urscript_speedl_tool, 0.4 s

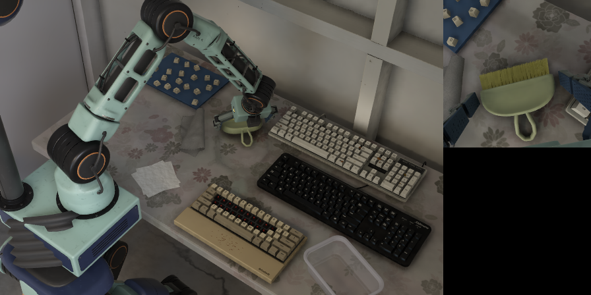R 64 1313 1404, -13 86 50, 97 1 24, 138. Base. Camera 1332, 0 71 70, 100 0 0

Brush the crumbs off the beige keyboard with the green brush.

speedl(in_tool([0.000, -0.001, 0.000, -0.01, -0.02, -0.01]), a=5)
rq_move(56)
set_base([0.000, 0.000, 0.000])
